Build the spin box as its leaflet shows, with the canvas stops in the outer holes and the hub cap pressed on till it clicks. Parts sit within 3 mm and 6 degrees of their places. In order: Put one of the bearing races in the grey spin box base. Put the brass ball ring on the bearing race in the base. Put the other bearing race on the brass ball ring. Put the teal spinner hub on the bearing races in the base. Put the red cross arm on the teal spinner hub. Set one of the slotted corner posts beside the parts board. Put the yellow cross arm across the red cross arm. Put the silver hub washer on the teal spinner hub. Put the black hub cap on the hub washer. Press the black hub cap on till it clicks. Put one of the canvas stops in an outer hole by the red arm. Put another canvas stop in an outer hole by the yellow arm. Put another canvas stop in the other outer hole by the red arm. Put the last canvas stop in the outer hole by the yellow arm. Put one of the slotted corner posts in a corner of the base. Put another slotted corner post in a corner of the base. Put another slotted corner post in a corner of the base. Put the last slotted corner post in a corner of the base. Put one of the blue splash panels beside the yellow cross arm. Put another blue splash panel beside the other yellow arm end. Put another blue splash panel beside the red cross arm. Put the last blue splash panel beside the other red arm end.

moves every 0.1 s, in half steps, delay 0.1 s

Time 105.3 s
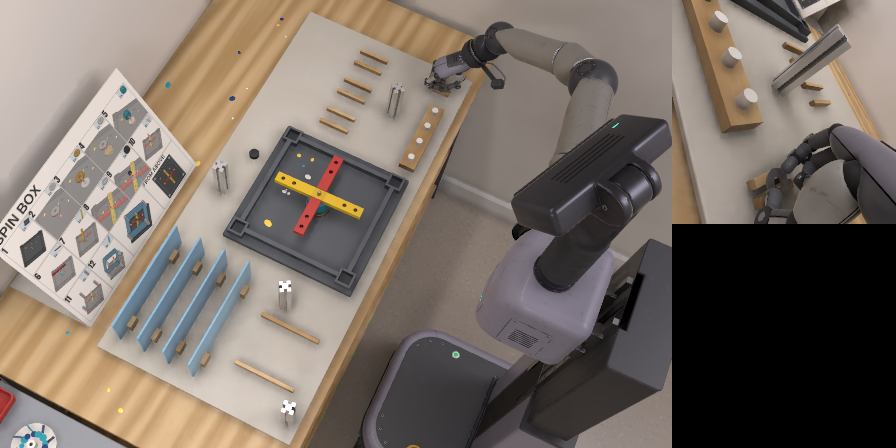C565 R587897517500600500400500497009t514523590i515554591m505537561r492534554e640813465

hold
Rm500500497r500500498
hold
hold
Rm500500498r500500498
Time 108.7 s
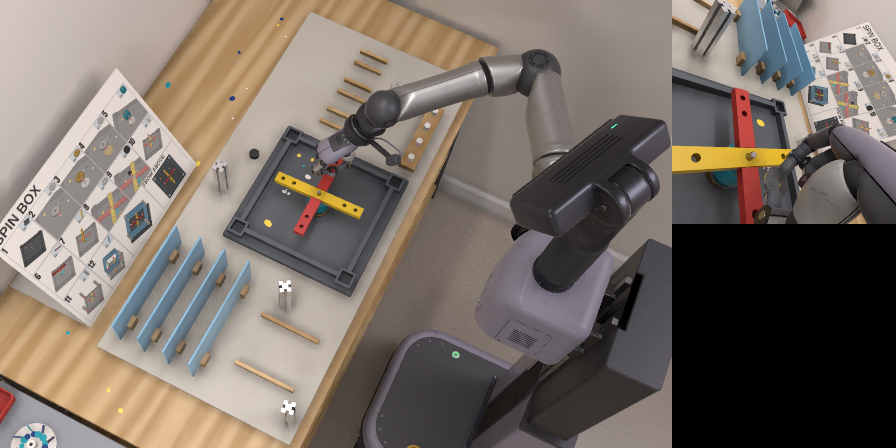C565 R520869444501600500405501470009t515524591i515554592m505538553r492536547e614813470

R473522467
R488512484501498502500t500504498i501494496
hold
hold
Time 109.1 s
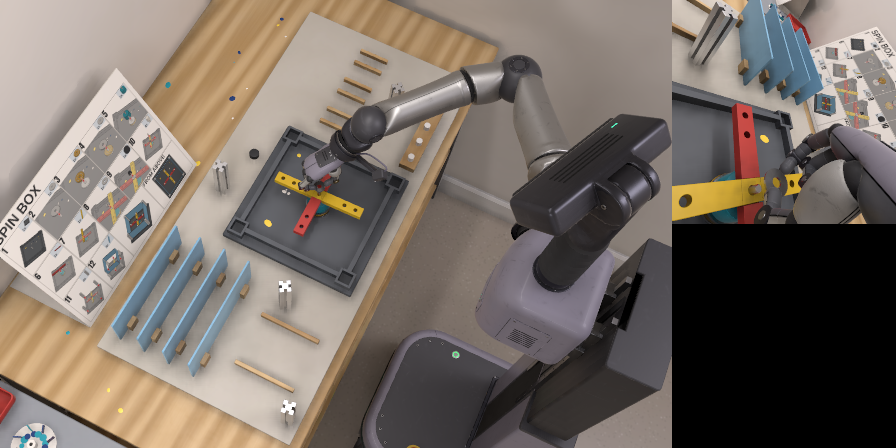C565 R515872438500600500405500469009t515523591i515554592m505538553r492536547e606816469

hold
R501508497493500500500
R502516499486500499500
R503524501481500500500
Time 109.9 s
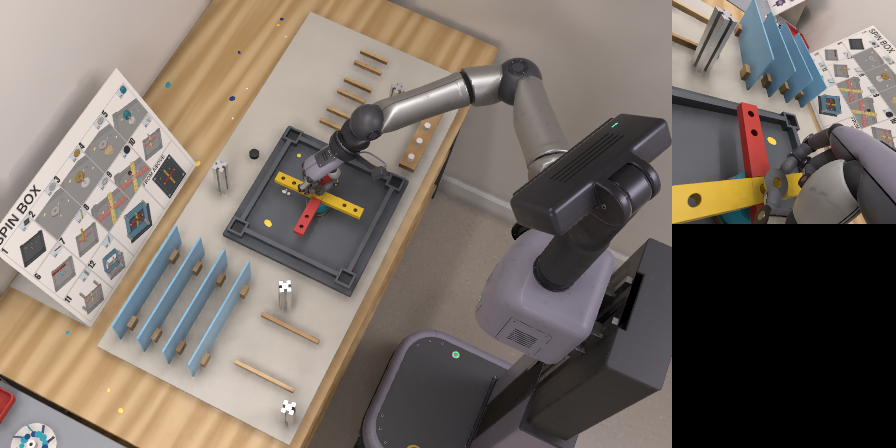C565 R515877438500599489405497468010t515523591i515554591m505538553r492536547e607818469

R499512498
R501510497500500500500
R501510497
R501508497
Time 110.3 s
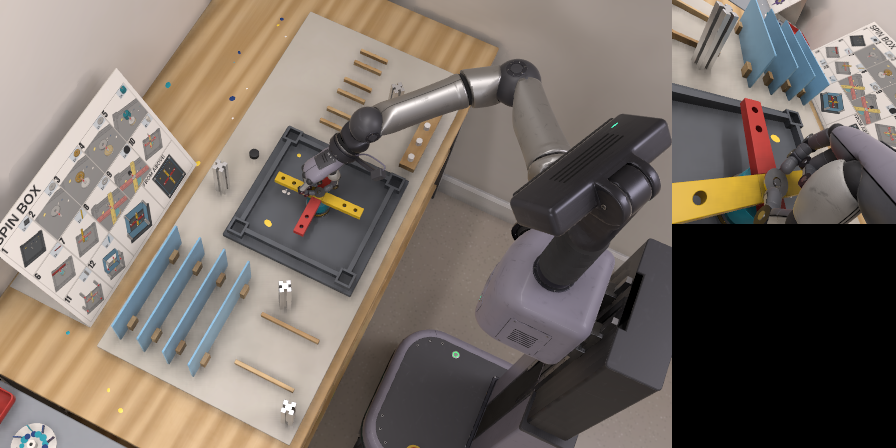C565 R515879438501599488405497469010t515523591i515554591m505538553r492536547e606819468

R501508497
hold
hold
hold
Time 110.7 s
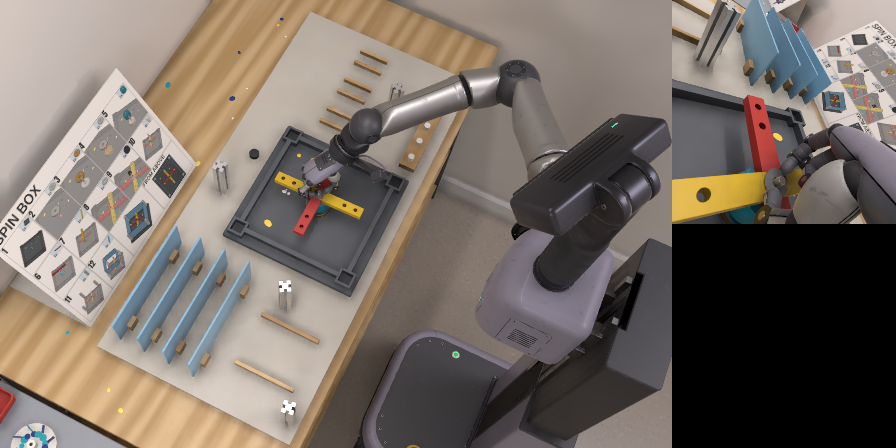C565 R515880438501599488405497469010t515523591i515554591m505538553r492536547e606820468

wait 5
Rt500502499i501497499
R501496497t500501500i500499500
Rt500498500i500502500
R502494499t500496501i500503500
R502488499t499495500i499505500
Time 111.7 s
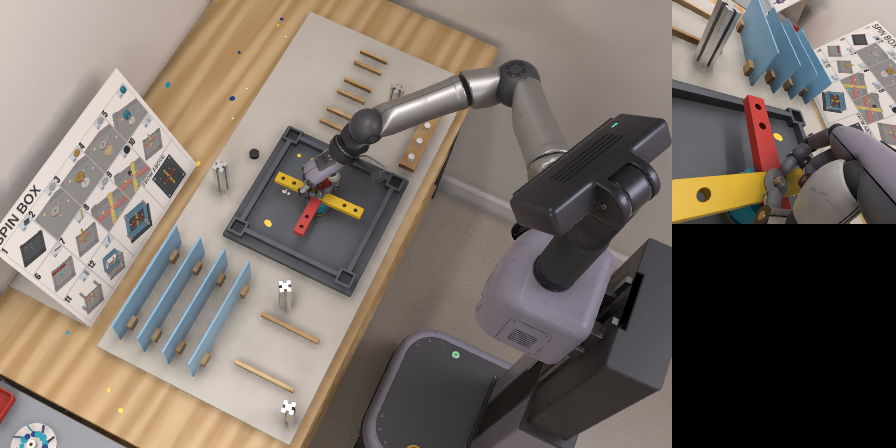C565 R515880438501599488405497469010t515523591i515554592m505538553r492536547e606820468

R502480499i499506500m500499504r500499504
R501474497i499504500m500500505r500498505
R499474498m500500505r500498506
R499480498m500500505r500499505
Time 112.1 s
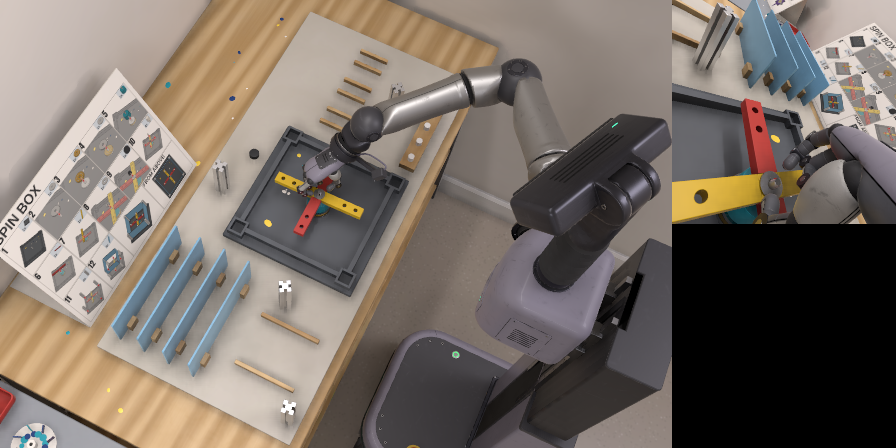C565 R515878438501599488405497469017t514518591i514560592m505537556r492535550e607819469

Rm500499504
hold
Rm500500502r500500501
hold
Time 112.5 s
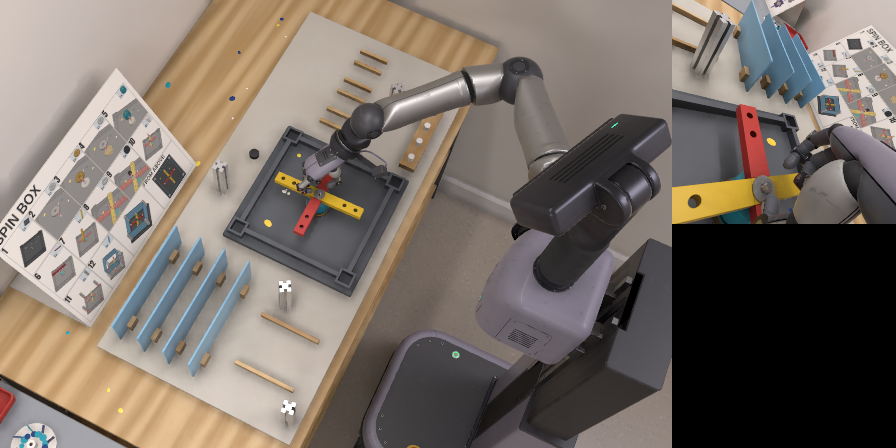C565 R515875438501599488405497469018t514518591i514560592m505536562r492534555e607818469

hold
Ri500501502
Rt501495506i500507508m499501509
Rt501485513i501518513m499511528
Rt501476512i504524510m499535540
Rt500477506i506519504m501546532
Rt498486500i504510500m501540515
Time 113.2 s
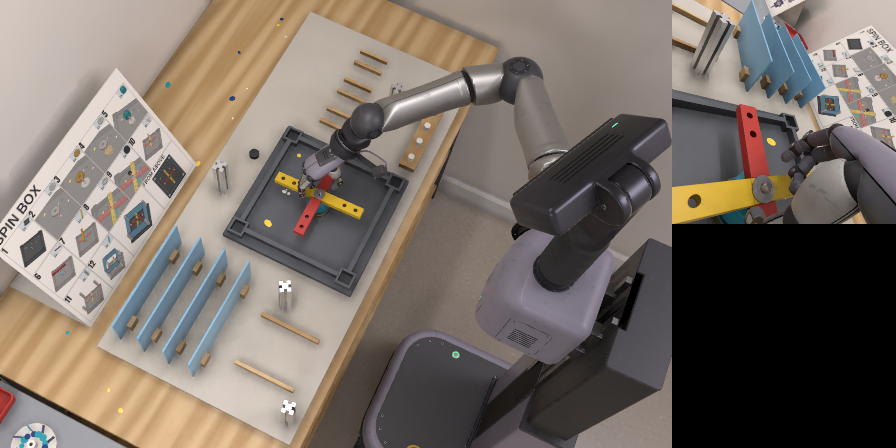C565 R515875438501599488405497469046t515504603i515579605m504547591r492534555e607818469

Rt498494499i503503500m501524502
Ri501501500
hold
R499496498t500509501i500493501m500495500
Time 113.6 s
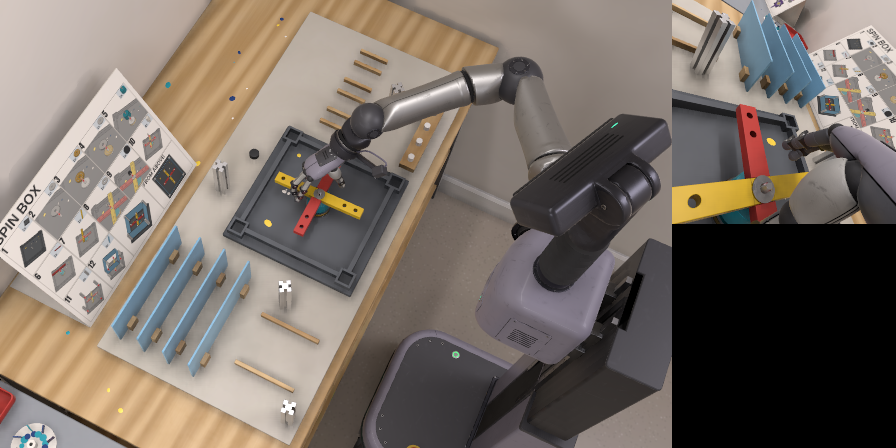C565 R515875438501599488405497469080t513490603i520589604m505588606r492534555e607818469

R495484503500506500500t500511501i500488501m500488500
R487472510502514499500t500514501i500488501
R476468519502526499500t500512500m500489500
R467474527503536498500t500512500i501493499m500488500
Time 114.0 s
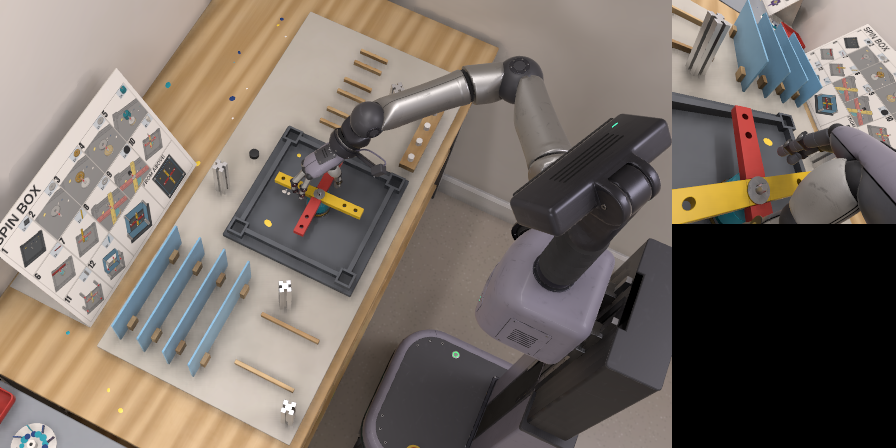C565 R514874439500599488404497471065t513501605i519577606m505579605r492534555e607817469

R459484533503542498500t500511500i500491500m500488500e475496496
R455490538505546497500t500505500i500491500m500495500e471504494
R454496539505548497500t500504500i500496500m500495500e468504493
R454500539505550497500t500499500i500500499m500499500
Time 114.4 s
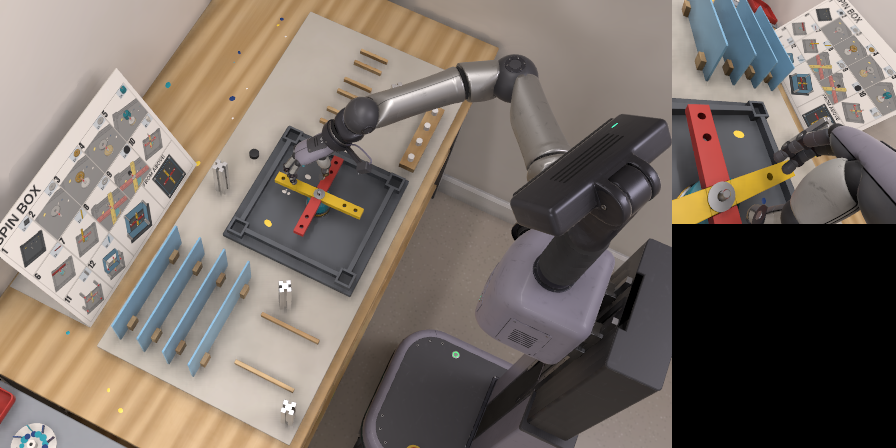C565 R508870444500599490400499493041t513513605i520568606m505566606r492534555e603816468

R455504538504550500500t500504499i500498499m500496499r500500499
R455506538504550500500t500499500i500499500m500499500r500501500
R455508538506548499500t500504499i500497500m500497499
R454510539505548497500t500499500i500500501m501500500r500500501
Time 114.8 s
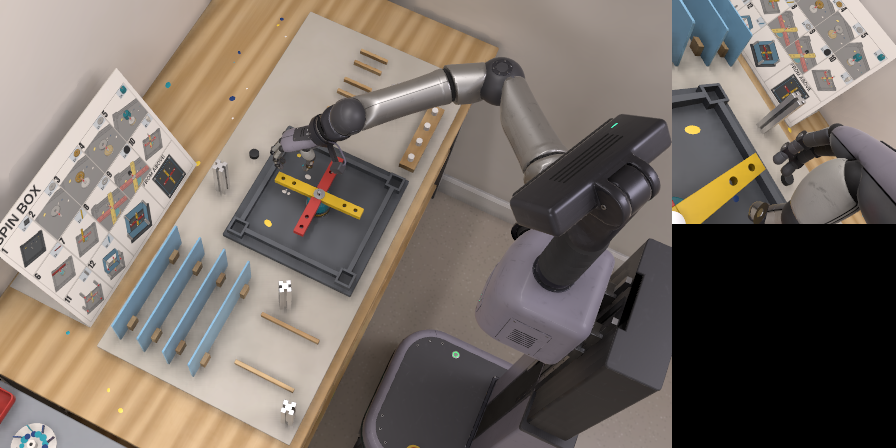C565 R501871451499600492402500521037t513515604i520565605m505564605r492534555e597816467

R454512539505548497500t499500500i500498500
R455514538505548497500t500499500i500499500m500501500
R455516538506548499500e441512472
R455518538506548499500e438516467
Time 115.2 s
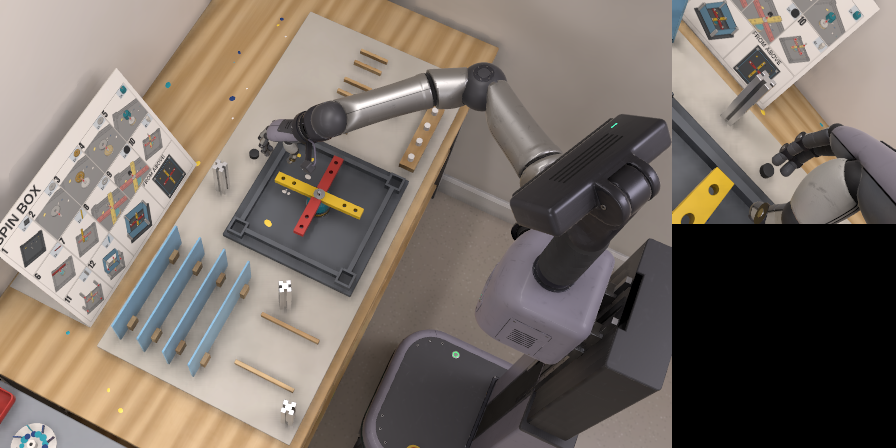C565 R493873458499600495411501546036t513515604i520564605m506563605r492534556e588817464

R455524538503550498500e437520461
R455530538503550498500
R456542536505548497500
R459552533506544499500
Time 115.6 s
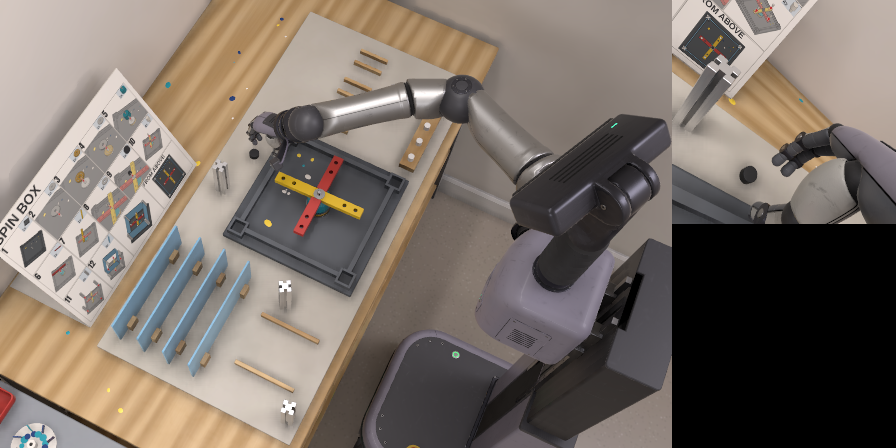C565 R486877465499600497428501569036t513515604i520564605m505564605r492534556e578820458

R470556525504532500500
R481552516504520500500
R492536507503510501500
hold
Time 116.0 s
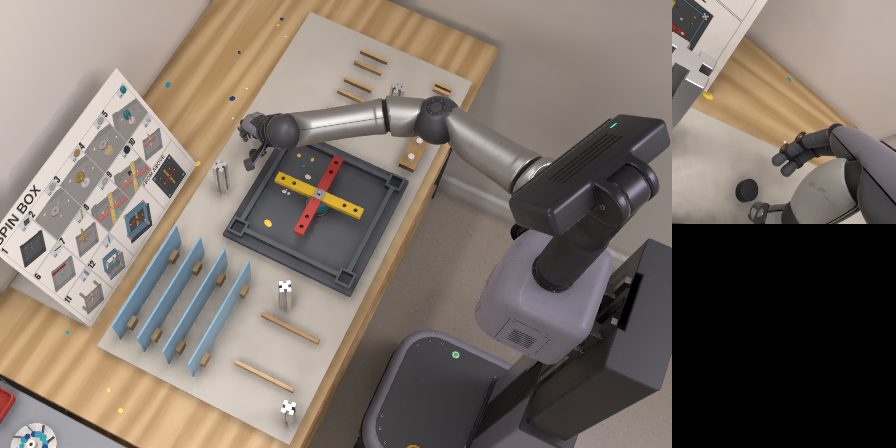C565 R480886470500600499443501582036t513515604i520564605m505564605r492534556e568824448

hold
hold
hold
R502510499
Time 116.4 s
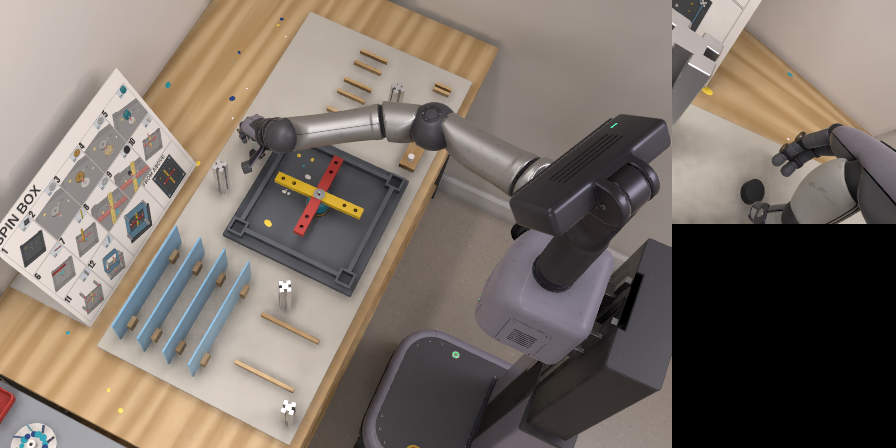C565 R480889470500600500445500583036t513515604i520564605m505564605r492534556e567825447

R502522499501500497500
R502532499
R502534499
R502526499500500500500
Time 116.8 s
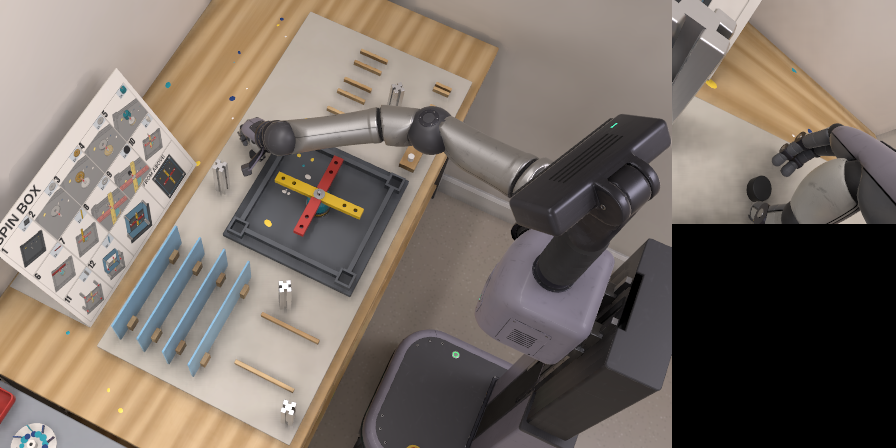C565 R480892471501600500445500583036t513515604i520564605m505564605r492534556e566826445

R502518499
hold
hold
hold
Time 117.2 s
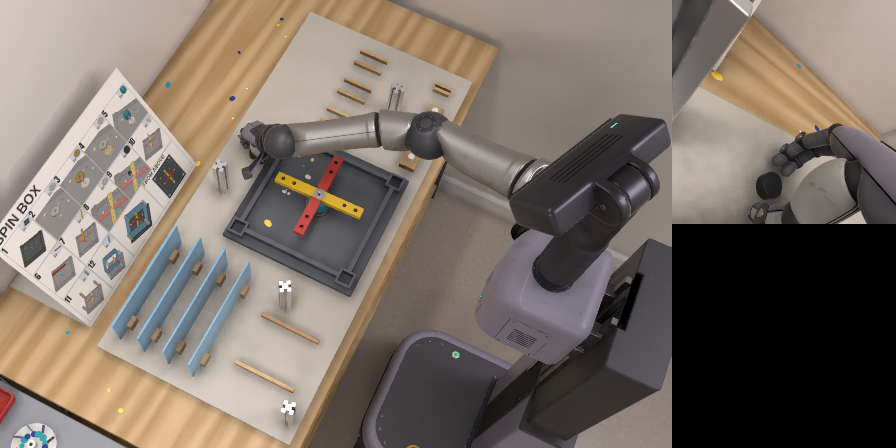C565 R480896471501600500445500583036t513515604i520564605m505564605r492534556e565828444

hold
Rt500504500i500495500m500496500
hold
Rt500504500i500495500m500496500
Rt500504500i500495500m500496500
